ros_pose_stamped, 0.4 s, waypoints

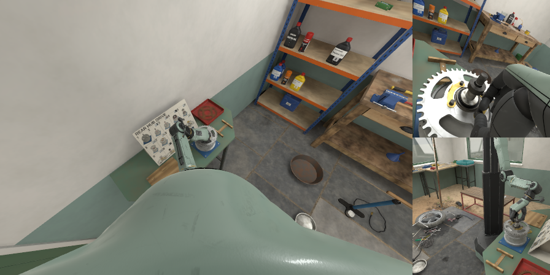R 618 -8 140, 15 -7 -99, 8 -99 8, 0, tips 22 41 129, 25 68 131, 8 52 89, -13 49 79. Base. Head -3 58. Camera 98 -5 992, 53 -3 -85, -5 -100 0
pose: {position: {x: 0.6178, y: -0.0084, z: 0.1400}, orientation: {x: 0.995, y: 0.045, z: 0.076, w: 0.036}}
gripper: {position: 0.0003}
thumb: {thumb_x: 0.0221, thumb_y: 0.0409, thumb_z: 0.1286}
index: {index_x: 0.0249, index_y: 0.0683, index_z: 0.1310}
middle: {middle_x: 0.0082, middle_y: 0.0525, middle_z: 0.0891}
ring: {ring_x: -0.0135, ring_y: 0.0485, ring_z: 0.0793}
base: {forward: 0.0000, left: 0.0000, turn_left: 0.000}
head: {pan: -0.055, tilt: 1.013}

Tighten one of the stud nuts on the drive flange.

pose: {position: {x: 0.6189, y: -0.0048, z: 0.1396}, orientation: {x: 0.970, y: -0.229, z: 0.058, w: 0.056}}
gripper: {position: 0.0000}
thumb: {thumb_x: 0.0229, thumb_y: 0.0499, thumb_z: 0.1250}
index: {index_x: 0.0257, index_y: 0.0604, index_z: 0.1261}
middle: {middle_x: 0.0082, middle_y: 0.0525, middle_z: 0.0820}
ring: {ring_x: -0.0135, ring_y: 0.0486, ring_z: 0.0740}
